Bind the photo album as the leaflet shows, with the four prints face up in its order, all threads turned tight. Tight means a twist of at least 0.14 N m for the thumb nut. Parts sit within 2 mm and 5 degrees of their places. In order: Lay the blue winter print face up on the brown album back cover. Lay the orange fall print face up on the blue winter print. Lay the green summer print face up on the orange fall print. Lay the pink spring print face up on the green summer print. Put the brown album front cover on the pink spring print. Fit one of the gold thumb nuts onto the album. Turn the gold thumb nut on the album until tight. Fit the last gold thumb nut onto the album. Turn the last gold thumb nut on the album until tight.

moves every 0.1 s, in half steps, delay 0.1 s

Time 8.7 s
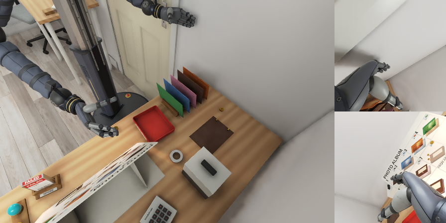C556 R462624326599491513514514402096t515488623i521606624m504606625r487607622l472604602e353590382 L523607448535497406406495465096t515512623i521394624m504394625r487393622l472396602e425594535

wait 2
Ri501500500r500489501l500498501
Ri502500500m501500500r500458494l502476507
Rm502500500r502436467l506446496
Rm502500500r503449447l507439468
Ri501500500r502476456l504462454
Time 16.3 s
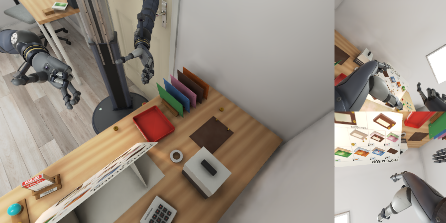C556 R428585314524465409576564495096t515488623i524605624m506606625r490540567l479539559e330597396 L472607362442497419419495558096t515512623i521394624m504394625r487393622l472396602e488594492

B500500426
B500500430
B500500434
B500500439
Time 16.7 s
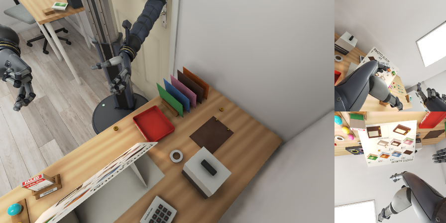C556 R393585316501465406573564477096t515488623i524605624m506606625r490540567l479539559e318597421 L447607351424497435436495576096t515512623i521394624m504394625r487393622l472396602e496594471

B500500444
B500500450
B500500456
L502500500 B500500462
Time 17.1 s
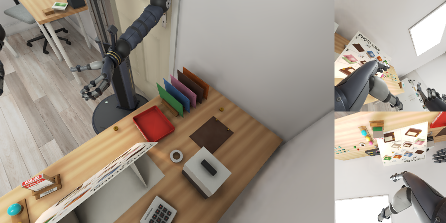C556 R370585322485465407568564465096t515488623i524605624m506606625r490540567l479539559e314597437 L430607347414497449449495586096t515512623i521394624m504394625r487393622l472396602e498594458

R502500498 B500500469
B500500476
B500500483
R502498500500498500500 L502500500 B500500490
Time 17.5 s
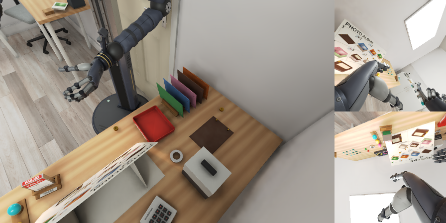C556 R360585326478465409565564459096t515488623i524605624m506606625r490540567l479539559e313597444 L421607347410497456456495590096t515512623i521394624m504394625r487393622l472396602e498594453

B501500496
B508500500
B519500501
B532500501
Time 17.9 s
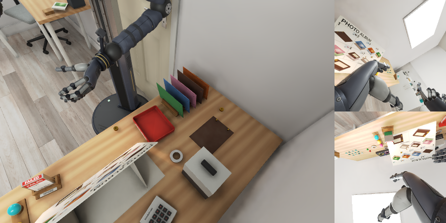C556 R358584326477465409565564459096t515488623i524605624m506606625r490540567l479539559e312596444 L419607346409497458458495591096t515512623i521394624m504394625r487393622l472396602e498594450

B543500501
B551500501
R497504492 B558500501
B562500501
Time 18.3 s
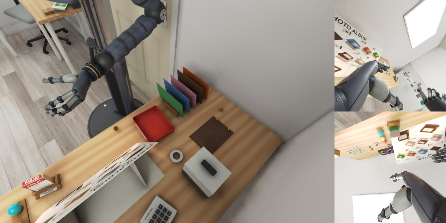C556 R350585306477465409565564459096t515488623i524605624m506606625r490540567l479539559e303596422 L412607326410497458458495590096t515512623i521394624m504394625r487393622l472396602e489594428

B564500501
B564500501
B561500501
B556500502
